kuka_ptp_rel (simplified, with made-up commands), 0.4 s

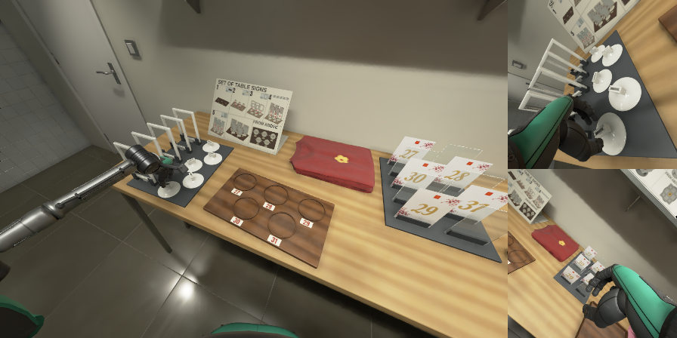R joints 100 121 -50 123 -77 94 -162, 240 -471 455, 1 0 -100, 98 -21 1, 22, tips 15 28 124, 24 65 125, 6 65 125, -10 40 66, -21 39 59. L joints 36 55 -43 91 29 -63 32, 550 380 63, -2 27 -96, -100 -7 0, 32, tips 15 -23 124, 24 -70 126, 6 -70 125, -10 -40 66, -21 -39 60. Torso joints 354. Base. Head 4 41. Camera 98 6 568, 73 6 -68, 8 -100 0

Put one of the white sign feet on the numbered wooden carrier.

R: PTP_REL {A1 0.05, A2 0.14, A3 -0.08, A4 0.07, A5 0.04, A6 -0.05, A7 -0.07}
R: GRIP(22.2)
L: PTP_REL {A1 -1.06, A2 -1.29, A3 -0.59, A4 -2.50, A5 -1.55, A6 2.48, A7 0.39}
L: GRIP(18.0)
L: SET_thumb({thumb_x 0.0, thumb_y -5.1, thumb_z 0.0})
L: SET_index({index_x 0.0, index_y 8.1, index_z 0.1})
L: SET_middle({middle_x 0.0, middle_y 7.1, middle_z 0.0})
